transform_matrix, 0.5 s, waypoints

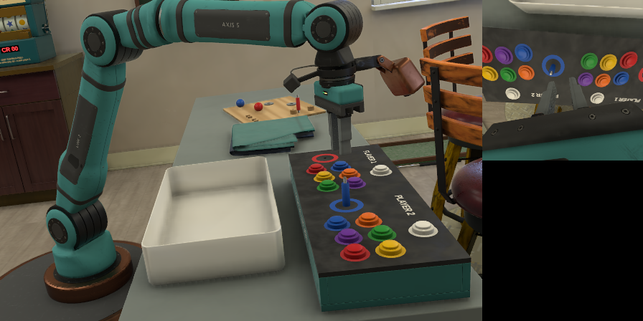R 695 -561 925, 0 0 -100, -13 99 0, 25. Base. Camera 393 -1473 1238, 11 94 -32, 98 -16 -12
matrix: -0.992 -0.130 -0.003 0.695 -0.130 0.992 0.003 -0.561 0.002 0.004 -1.000 0.925; gripper: 0.025
base: 0.000 0.000 0.000

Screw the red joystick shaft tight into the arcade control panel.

matrix: -0.831 -0.557 -0.002 0.733 -0.557 0.831 0.000 -0.340 0.001 0.001 -1.000 0.930
